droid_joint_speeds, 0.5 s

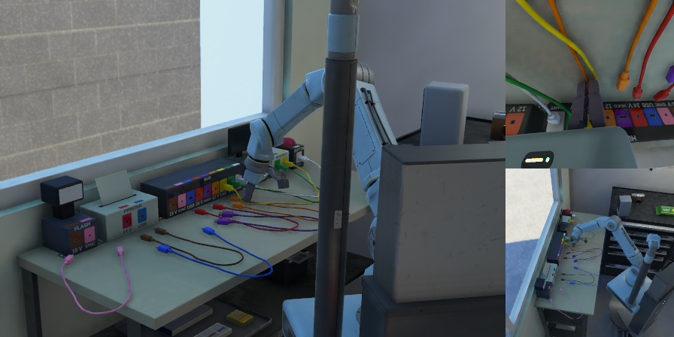R joints -3 45 23 89 -21 44 -46, 632 212 17, 13 23 -96, -86 51 1, 3. Torso joints 403. Base. Camera -1134 526 651, 94 -17 -29, -18 -98 1

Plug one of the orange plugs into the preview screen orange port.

[0.00, -0.01, 0.00, 0.01, 0.00, 0.00, 0.00, 1.00, 0.000, 0.000, 0.000, 0.000]
